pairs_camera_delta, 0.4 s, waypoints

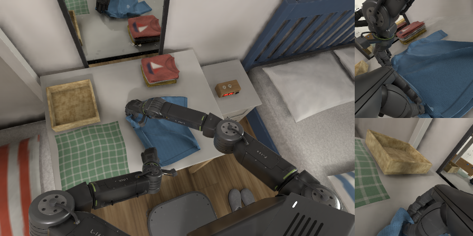R -217 -13 991, -34 47 82, -75 -66 6, 9, tips 13 26 105, 20 47 106, 5 49 105, -9 34 56, -18 33 50. L -92 168 908, 4 31 95, 25 92 -30, 0, tips 12 -29 105, 14 -41 105, 5 -38 53, -8 -36 47, -18 -35 43. Base. Camera 1748, 15 -39 -91

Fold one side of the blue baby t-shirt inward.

R: position x=+0 y=+0 z=+0 grip=-9 thumb thumb_x=+0 thumb_y=+10 thumb_z=+0 index index_x=+0 index_y=-8 index_z=-2 middle middle_x=+0 middle_y=-8 middle_z=+0 ring ring_x=+0 ring_y=+0 ring_z=+0 little little_x=+0 little_y=+0 little_z=+0 | L: position x=+0 y=+0 z=+0 thumb thumb_x=+3 thumb_y=-23 thumb_z=-9 index index_x=+4 index_y=+20 index_z=-10 middle middle_x=+0 middle_y=+0 middle_z=+0 ring ring_x=+0 ring_y=+0 ring_z=+0 little little_x=+0 little_y=+1 little_z=+0
